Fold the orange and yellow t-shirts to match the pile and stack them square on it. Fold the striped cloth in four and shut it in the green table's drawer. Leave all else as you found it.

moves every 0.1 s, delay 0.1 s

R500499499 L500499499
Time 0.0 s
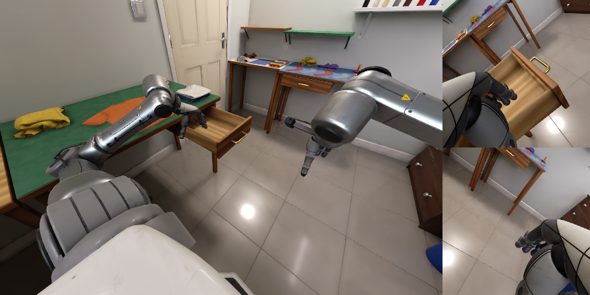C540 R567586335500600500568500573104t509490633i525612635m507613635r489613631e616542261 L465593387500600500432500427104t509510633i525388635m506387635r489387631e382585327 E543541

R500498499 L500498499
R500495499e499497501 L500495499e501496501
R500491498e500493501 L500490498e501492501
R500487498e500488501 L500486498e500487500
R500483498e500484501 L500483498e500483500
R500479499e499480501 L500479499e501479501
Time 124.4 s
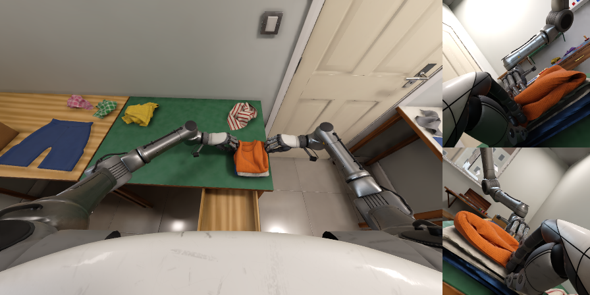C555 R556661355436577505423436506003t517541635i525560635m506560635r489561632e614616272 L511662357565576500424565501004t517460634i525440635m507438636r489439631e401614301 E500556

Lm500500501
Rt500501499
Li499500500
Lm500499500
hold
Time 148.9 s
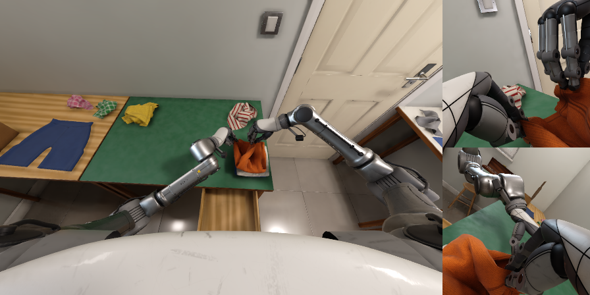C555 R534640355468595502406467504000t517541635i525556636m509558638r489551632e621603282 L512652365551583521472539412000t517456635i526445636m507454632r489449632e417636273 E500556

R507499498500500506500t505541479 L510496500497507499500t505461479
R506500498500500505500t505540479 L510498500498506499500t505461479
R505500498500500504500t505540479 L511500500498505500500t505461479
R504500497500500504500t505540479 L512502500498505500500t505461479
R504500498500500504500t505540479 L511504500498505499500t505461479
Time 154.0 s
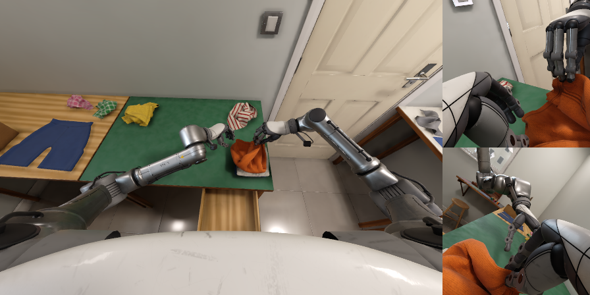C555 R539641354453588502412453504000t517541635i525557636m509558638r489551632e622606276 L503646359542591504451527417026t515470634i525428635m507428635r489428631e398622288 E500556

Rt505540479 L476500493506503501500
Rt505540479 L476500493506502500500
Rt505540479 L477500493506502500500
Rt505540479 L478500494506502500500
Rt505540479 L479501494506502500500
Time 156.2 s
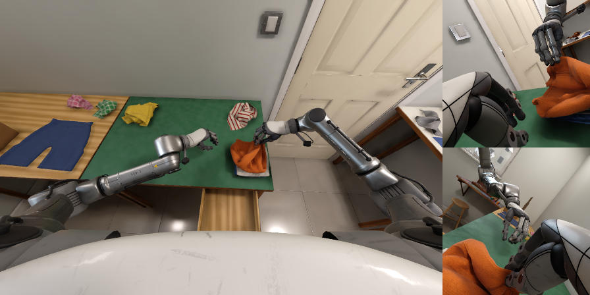C555 R539641354453588502412453504000t517541635i525557636m509558638r489551632e622606277 L485648354544588518435545438012t516463634i525435635m507436635r489436631e376613277 E500556

Rt505540479 L514503501504514500500t501496500i500504500
Rt505540479 L516503500504514500500t500496499i499502500
Rt505540479 L517503501505515501500t500501500i500499500
Rt505540479 L518504500505515501500t499500500i500501500
Rt505540479 L518504500505515500500t501492498i500505499m500503499
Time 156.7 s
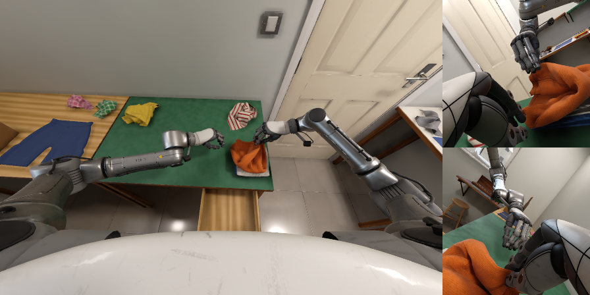C555 R539641354453588502412453504000t517541635i525557636m509558638r489551632e622606277 L494650355547587514422549460005t517460634i525438635m507439635r489439631e376602293 E500556

Rt505540479 L519505500504514500500t502483494i499510497m500505498
Rt505540479 L518505500503512499500t500502501i500500501m500499500
Rt505540479 L518506500503509499500i500498501
Rt505540479 L517507499503508499500t499506502
Rt505540479 L517508498502507499500
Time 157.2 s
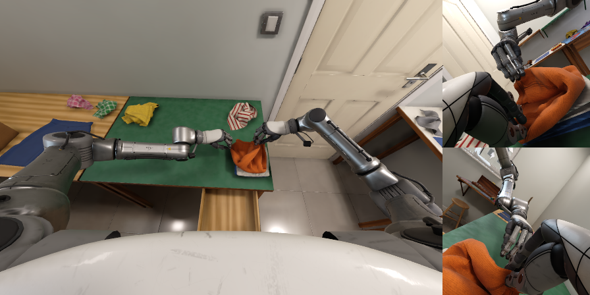C555 R539641354453588502412453504000t517541635i525557636m509558638r489551632e622606276 L503653355551586510417552481002t517458634i525440635m507440635r489439631e384591309 E500556

Rt505540479 L515507498502506499500
Rt505540479 L512506498502505499500
Rt505540479 L506503498501503500500
Rt505540479
Rt505540479
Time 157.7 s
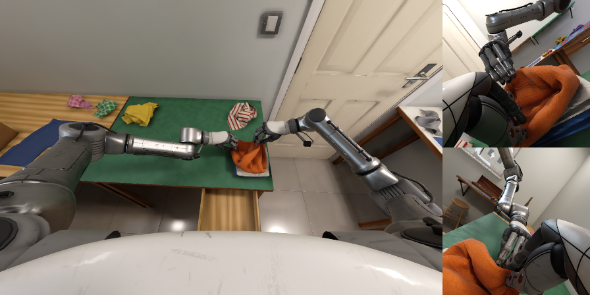C555 R539641354453588502412453504000t517541635i525557636m509558638r489551632e622606276 L509657355552585508416553489003t517459634i525440635m507439635r489439631e391589315 E500556

Rt505540479
Rt505540479 L500499499
Rt505540479 L503499499
Rt505540479 L506499499
Rt505540479 L508500499
Rt505540479 L508500499
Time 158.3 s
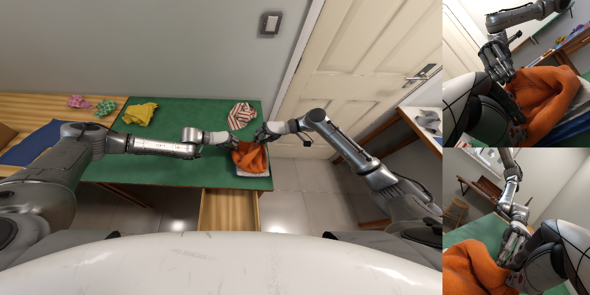C555 R539641354453588502412453504000t517541635i525557636m509558638r489551632e622606276 L511657355552585507416553489003t517459634i525440635m507439635r489439631e393589316 E500556

Rt505540479 L509500499
Rt505540479 L510499499
Rt505540479 L511499498500500499500
Rt505540479 L511499499
Rt505540479 L511500499
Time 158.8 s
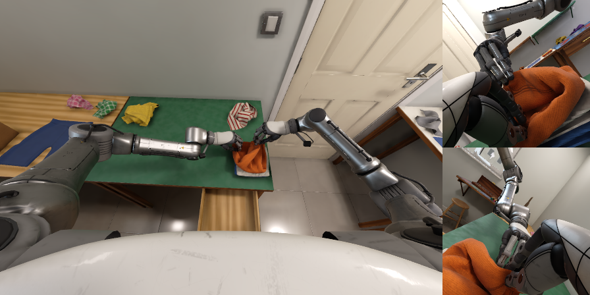C555 R539641354453588502412453504000t517541635i525557636m509558638r489551632e622606276 L515657355552585507416553489003t517459634i525440635m507439635r489439631e396591316 E500556

Rt505540479 L511499499
Rt505540479 L511499499
Rt505540479 L510499500
Rt505540479 L509500500
Rt505540479 L508500500
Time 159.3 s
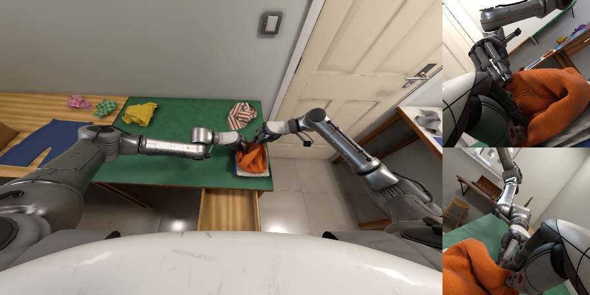C555 R539641354453588502412453504000t517541635i525557636m509558638r489551632e622606276 L521657355553585507416553489003t517459634i525440635m507439635r489439631e400594317 E500556

Rt505540479 L507499499
Rt505540479 L506499499
Rt505540479
Rt505540479
Rt505540479 Lt500501500
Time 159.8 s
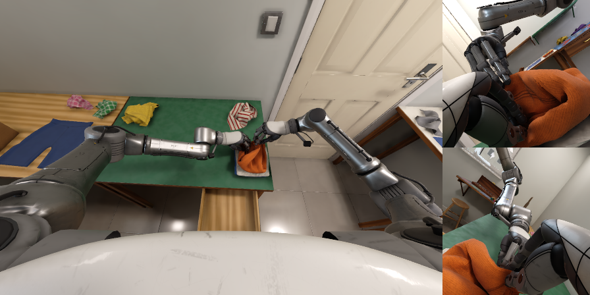C555 R539641354453588502412453504000t517541635i525556636m509558638r489551632e622606276 L525657355553585507416553489003t517459634i525440635m507439635r489439631e403595318 E500556

Rt505540479
Rt505540479 Lt500501501
Rt505540479 L499501499
Rt505540479 L499503499
Rt505540479 L500504499
Rt505540479 L500505499
Rt505540479 L499499499
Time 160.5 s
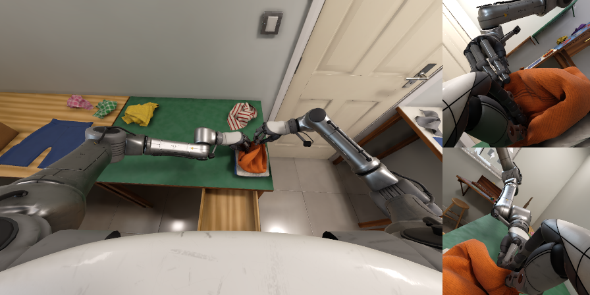C555 R539641354453588502412453504000t517541635i525556636m509558638r489551632e622606277 L525658355553585507416553489002t517458634i525440635m507439635r489439631e404595318 E500556

Rt505540479 L500498499
Rt505540479 Lt499504500
Rt505540479 Lt499504500
Rt505540479
Rt505540479
Rt505540479 L499497499
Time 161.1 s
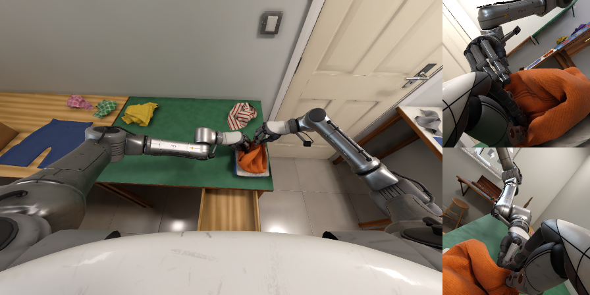C555 R539641354453588502412453504000t517541635i525556636m509558638r489551632e622606276 L525657355553585507416553489003t517459634i525440635m507439635r489439631e403595318 E500556

Rt505540479 L499491499
Rt505540479 L498484499499500500500
Rt505540479 L497480499t500500501
Rt505540479 L495480498t500498500
Rt505540479 L490483497500498501500
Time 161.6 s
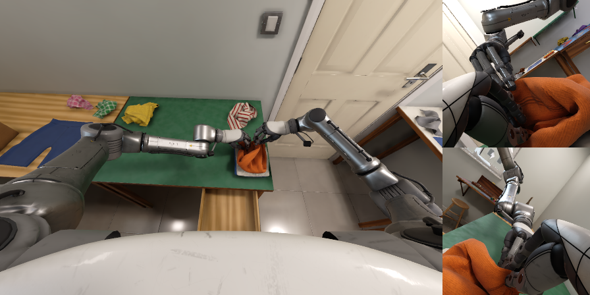C555 R539641354453588502412453504000t517541635i525556636m509558638r489551632e622606276 L524653355553585507416553488006t516462635i525440635m507439635r489439631e401592319 E500556

Rt505540479 L484485496500496501500
Rt505540479 L475488495500495502500
Rt505540479 L470490493500496502500
Rt505540479 L468493492500496502500
Rt505540479 L470496491499496501500
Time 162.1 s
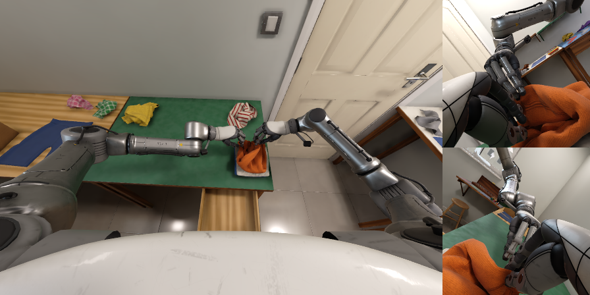C555 R539641354453588502412453504000t517541635i525556636m509558638r489551632e622606276 L515646354550586510415551483004t517460635i525440635m507439635r489439631e391591314 E500556

Rt505540479 L471499490499497501500
Rt505540479 L472499489500497501500
Rt505540479 L472500488500497501500
Rt505540479 L473501488
Rt505540479 L474501488499498501500
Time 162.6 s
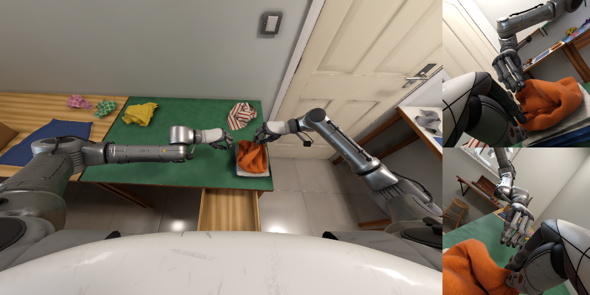C555 R539641354453588502412453504000t517541635i525556636m509558638r489551632e622606276 L499645349547587513416549477004t517460635i525440635m507439635r489439631e376591302 E500556

Rt505540479 L476501488499498501500
Rt505540479 L478501488500498501500
Rt505540479 L481501488500498501500
Rt505540479 L483502489
Rt505540479 L487502491500499500500
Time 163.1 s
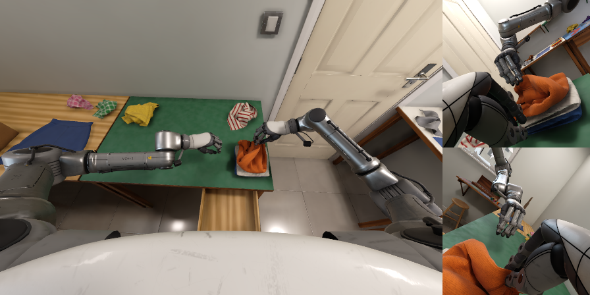C555 R539641354453588502412453504000t517541635i525557636m509558638r489551632e622606277 L487646343545588513416547474004t517460635i525440635m507439635r489439631e367590293 E500556

Rt505540479 L493500495500499500500
Rt505540479
Rt505540479 L500499499
Rt505540479
R499499499500500499500t505540479
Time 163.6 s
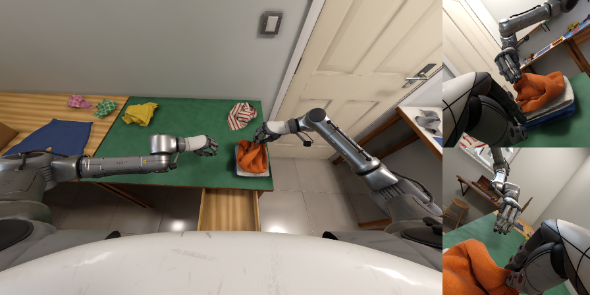C555 R539641354453588502412453504000t517541635i525557636m509558638r489551632e622606277 L485646341545588514416547473004t517460635i525440635m507439635r489439631e366590291 E500556

R496499498500500496500t505540479
R494498497500500494500t505540479
R492498496500500492500t505540479
R491499496500500490500t505540479
R490499496500500489500t505540479
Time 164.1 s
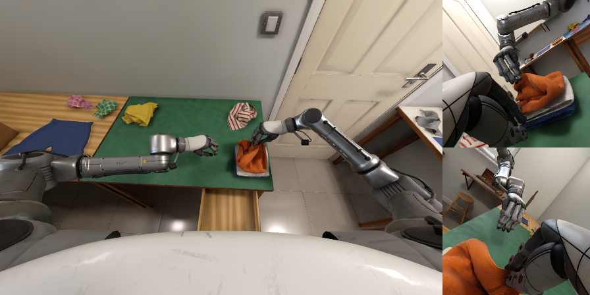C555 R537641353461592502408461504000t517541635i525556636m509558638r489551632e622604278 L485646341545588514416547473004t517460635i525440635m507439635r489439631e366590291 E500556

R489499496500500488500t505540479
R488499497500500487500t505540479
R487500497499500487500t505540479
R487500498499500486500t505540479
R486501499500500486500t505540479
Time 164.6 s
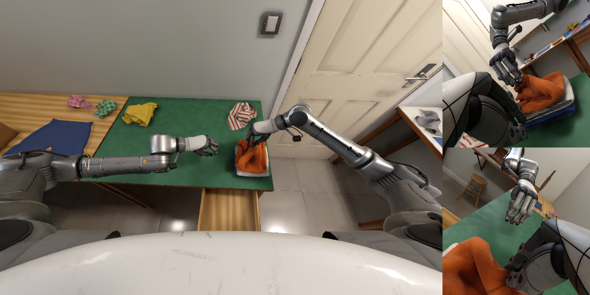C555 R532641352483598500402483504000t517541635i525556636m509558638r489551632e621601285 L485646341545588514416547473004t517460635i525440635m507439635r489439631e366590291 E500556

R486501499500500485500t505541479m496482491
R485502500500500485500t505541479
R485502501500500485500t505541479
R484504502500500485500t506541479
R484506502499500484500t506541479
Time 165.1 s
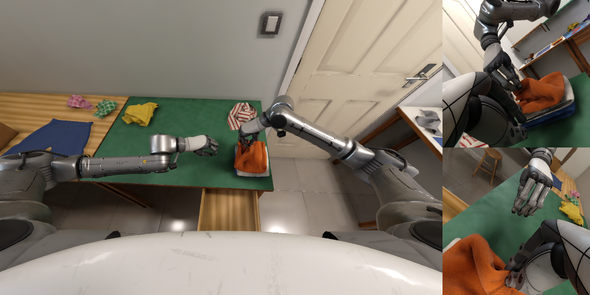C555 R526643352509600500401509505000t517541635i525556636m510557638r489551632e614598297 L485646341545588514416547473004t517460635i525440635m507439635r489439631e366590291 E500556

R484507503499500484500t506541479
R485508504500500485500t506541479
R486508504500500486500t506541479
R488509503500499486500t506541479
R489509503500499486500t506541479
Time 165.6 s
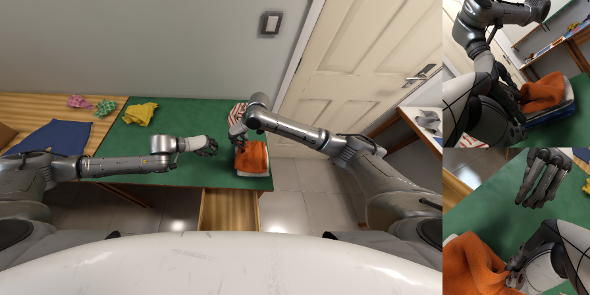C555 R519647355535594498406535504000t517541635i525556636m510557638r489551632e600597309 L485646341545588514416547473004t517460635i525440635m507439635r489439631e366590291 E500556

R490509504500500488500t506541479
R491509504500500489500t506541479
R493509504500500491500t506541479
R495509504500500492500t506541479
R496508504500500493500t506541479
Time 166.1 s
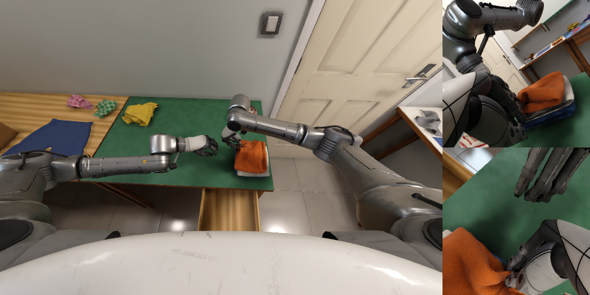C555 R516652357553585498415553504000t517540635i525556636m510557638r489551632e587596317 L485646341545588514416547473004t517460635i525440635m507439635r489439631e366590290 E500556

R497506503500500494500t506541479
Rt506541479
R500501499t506541479
Rt506541479
Rt506541479
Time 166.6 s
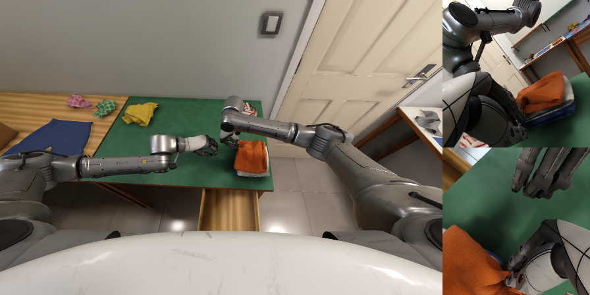C555 R515654358559581497419559504000t517540635i525556636m510557638r489551632e582596319 L485646341545588514416547473004t517460635i525440635m507439635r489439631e366590290 E500556

Rt506541479
Rt506541479
R502499499t506541479
R503500499t506541479
Rt506541479
Rt506541479
Rt506541479
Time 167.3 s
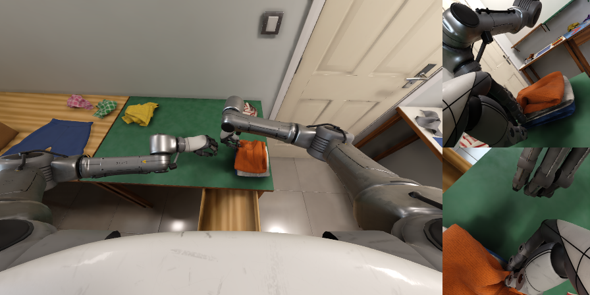C555 R515655358558581497419559504000t517540635i525556636m510557638r489551632e582596319 L485646341545588514416547473004t517460635i525440635m507439635r489439631e366590290 E500556

R500499499t506541479
Rt506541479
Rt506541479
Rt506541479
Rt506541479
Rt506541479
Rt506541479
Rt506541479
Rt506541479
Rt506541479
Rt506541479
Rt506541479
Rt506541479
Rt506541479
Rt506541479
Rt506541479
Rt506541479
Rt504533485i496483492m496488493r500504500
R501499500t501511494i499499497m497502497r500512501
R500498500t498492499i499512500m498513499r500516500
R500498500500500501500t498487500i499517500m498513499r500516500
R500498500t497484501i499516500m498512499r500511499
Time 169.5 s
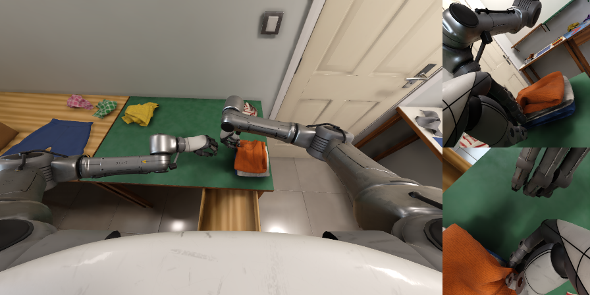C555 R515654359558581497419558504010t517538633i525563635m508566636r489565632e582596319 L485646341545588514416547473004t517460635i525440635m507439635r489439631e366590290 E500556

R500498500500499501500t499493501i500507500m499505499
R500498500501499501500t500499500i500501500m500501499
R500498500501500501500
R500498500500500501500i500499500
R500498500500500501500
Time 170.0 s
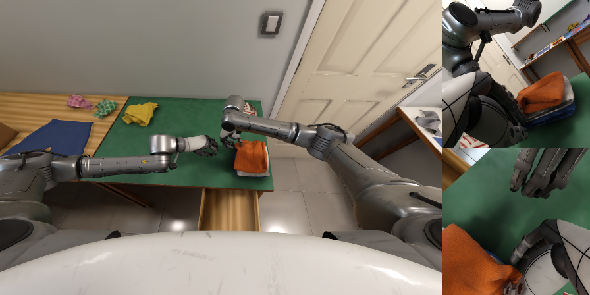C555 R514654359557582498418557504029t515528634i525573636m507573635r489573631e582596319 L485646341545588514416547473004t517460635i525440635m507439635r489439631e366590291 E500556

hold
hold
R492497501500500502500
R485493502500500504500
R486488502500501506500
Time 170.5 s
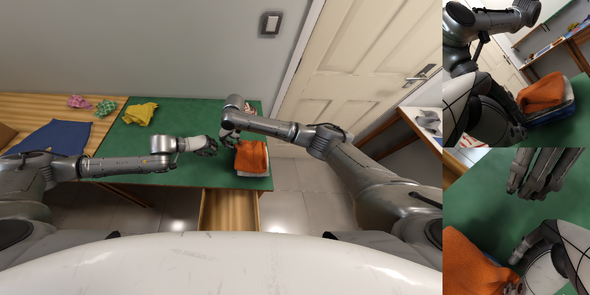C555 R512653360555583498417555503028t515529634i525573636m507573635r489573631e581596320 L485646341545588514416547473004t517460635i525440635m507439635r489439631e366590291 E500556

R493483501500501508500
R500476499501502510500
R504470497501502512500
R507470496501503513500
R509474494501503514500
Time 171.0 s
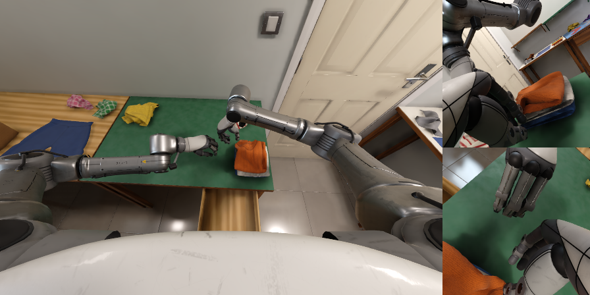C555 R509642360541591498409541506028t515529634i525573636m507573635r489573631e585594319 L485646341545588514416547473004t517460635i525440635m507439635r489439631e366590290 E500556

R514479492501504513500
R521483489501504511500
R530485486501504511500
R536486483501504511500
R542488480501505511500
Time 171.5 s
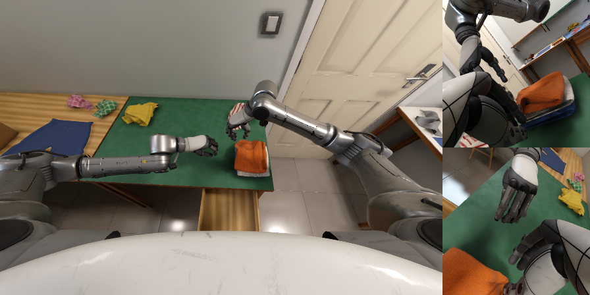C555 R518633355520598498403520513028t515529634i525573636m507573635r489573631e602595309 L485646341545588514416547473004t517460635i525440635m507439635r489439631e366590290 E500556

R545490479501505511500
R545493480501505511500
R543495481501505511500
R540497482501505509500
R538498483501505507500
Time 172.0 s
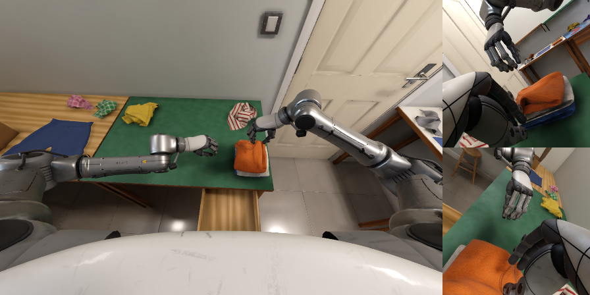C555 R539629346500600501402500522028t515529634i525573636m507573635r489573631e625594287 L485646341545588514416547473004t517460635i525440635m507439635r489439631e366590291 E500556

R536498484501505506500
R535498485501505506500e522490460
R533499486501505505500
R532500486501504505500
R530499487501504504500
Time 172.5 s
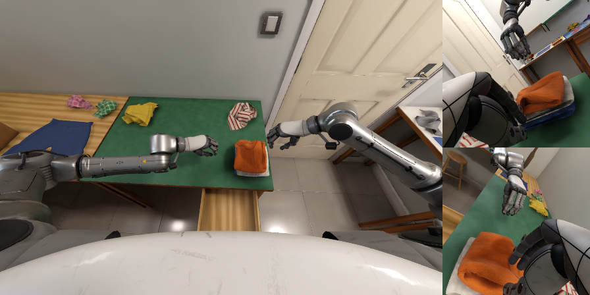C555 R556628339489599504405489530028t515529634i525573636m507573635r489573631e638588265 L485646342545588514416547473004t517460635i525440635m507439635r489439631e366590291 E500556

R529499487501504504500
R526499488501504504500
R524500489501503504500
R521500491501503503500
R518500492501503502500
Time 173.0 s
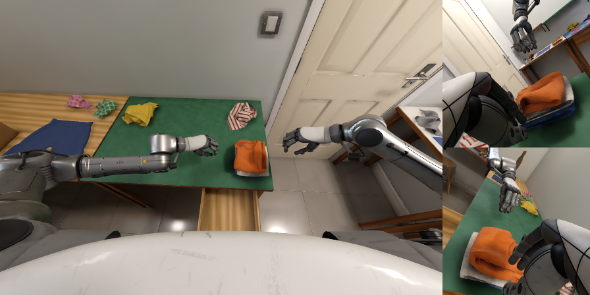C555 R571628333481598508409480536028t515529634i525573636m507573635r489573631e645580246 L485646342545588514416547473004t517460635i525440635m507439635r489439631e366590291 E500556

R511499495
hold
R500499499
hold
hold
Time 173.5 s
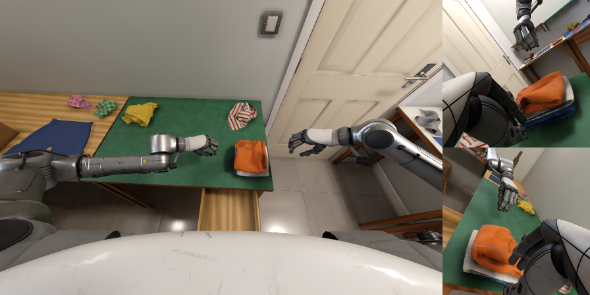C555 R574628332481598508410479538028t515529634i525573636m507573635r489573631e646578243 L485646342545588514416547473004t517460635i525440635m507439635r489439631e366590291 E500556

B501505500
B504513499
B507522499
B510531498
B512540498
